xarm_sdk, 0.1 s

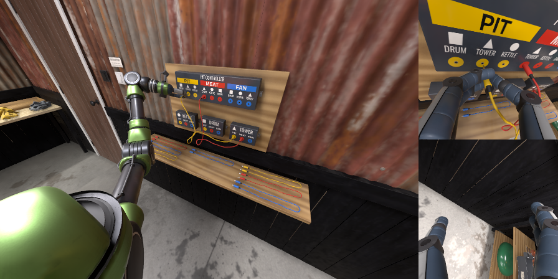R 383 -244 738, 85 -24 -47, 23 -63 74, 126, tips 0 -75 146, 12 74 147, -12 74 147. L 727 519 1286, 84 -33 -42, -26 -94 21, 0, tips 0 10 145, 12 1 142, -12 -10 147. Base. Head 27 34. Camera 111 43 1515, 73 38 -57, 46 -89 0
right.set_servo_cartesian([382.8, -243.7, 737.7, 122.3, -28.7, 57.1])
right.set_gripper_position(850)
right.move_thumb(0.0, -74.9, 145.6)
right.move_index(11.5, 73.7, 146.7)
right.move_middle(-11.5, 73.7, 146.7)
left.set_servo_cartesian([726.6, 519.0, 1286.0, 153.3, -61.6, 8.2])
left.set_gripper_position(0)
left.move_thumb(0.0, 10.2, 144.8)
left.move_index(11.5, 1.2, 142.4)
left.move_middle(-11.5, -10.4, 146.9)
base.move(0.0, 0.0, 0.0)
head.move(27.4, 34.4)

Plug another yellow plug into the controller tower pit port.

right.set_servo_cartesian([382.7, -243.8, 737.7, 122.3, -28.7, 57.1])
right.move_thumb(0.0, -74.8, 145.6)
right.move_index(11.5, 73.6, 146.8)
right.move_middle(-11.5, 73.6, 146.8)
left.set_servo_cartesian([730.9, 520.1, 1286.8, 153.2, -62.9, 7.5])
left.move_thumb(0.0, 1.5, 141.3)
left.move_index(11.5, 1.7, 142.1)
left.move_middle(-11.5, 8.0, 137.4)
base.move(0.1, 0.0, 0.0)
